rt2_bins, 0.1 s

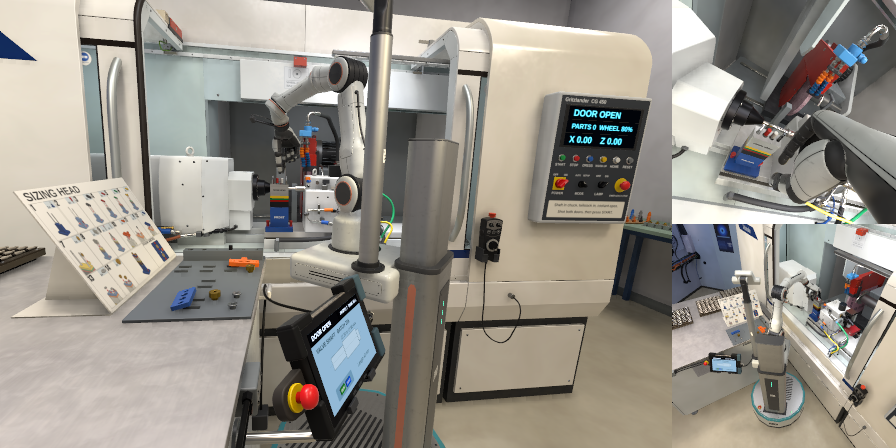R 589 -268 1212, 1 0 -100, 40 -92 0, 6, tips 21 47 177, 22 86 178, 9 62 106, -14 57 94, -30 56 84. Base. Camera -393 911 1273, 49 -85 -20, -86 -51 4

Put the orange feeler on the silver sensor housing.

0 124 137 125 129 127 122 219 128 124 128 128 132 128 128 128 128 128 128 128 128 128 128 128 128 128
